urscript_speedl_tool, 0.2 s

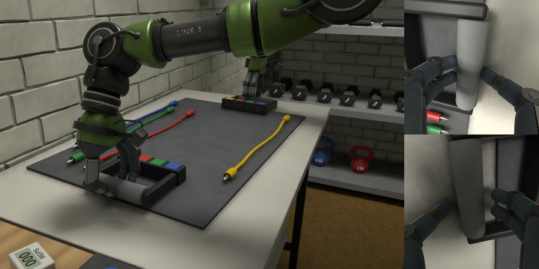R 178 322 1182, -13 96 -24, -48 -27 -83, 49, tips 0 -34 146, 12 33 147, -12 32 147. L -151 314 560, 10 98 19, -47 22 -85, 25, tips 0 18 142, 12 -24 146, -12 -24 146. Base. Camera 349, 0 36 93, 100 -1 0

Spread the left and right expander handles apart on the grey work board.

speedl(in_tool([0.000, -0.001, 0.003, 0.00, 0.00, 0.00]), a=5) # right
rq_move(173) # right
set_thumb([0.000, 0.021, 0.000]) # right
set_index([0.000, -0.017, 0.000]) # right
set_middle([0.000, -0.017, 0.000]) # right
speedl(in_tool([0.000, 0.000, 0.000, 0.00, 0.00, 0.00]), a=5) # left
rq_move(234) # left
set_thumb([0.000, 0.000, 0.000]) # left
set_index([0.000, 0.000, 0.000]) # left
set_middle([0.000, 0.000, 0.000]) # left
set_base([0.000, 0.000, 0.00])
